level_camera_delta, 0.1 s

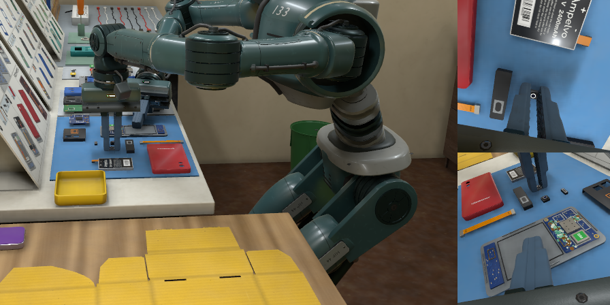R -178 469 1452, -9 44 -90, -100 -1 10, 0. L -212 472 1312, 0 100 0, -98 0 -19, 9. Base. Camera 487, 2 34 94, 100 -5 0

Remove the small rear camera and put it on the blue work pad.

R500514502505500498500 L499503499500500499507 B500500500
